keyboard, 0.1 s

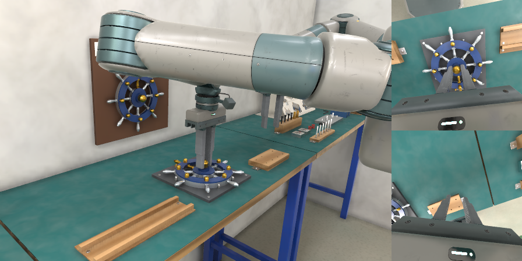R 288 295 1089, 0 100 0, 95 0 33, 40. L 40 354 844, 0 100 0, -66 0 -75, 25. Base. Camera 1186, 1 29 96, 100 -4 0

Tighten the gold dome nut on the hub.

L> e11 x25
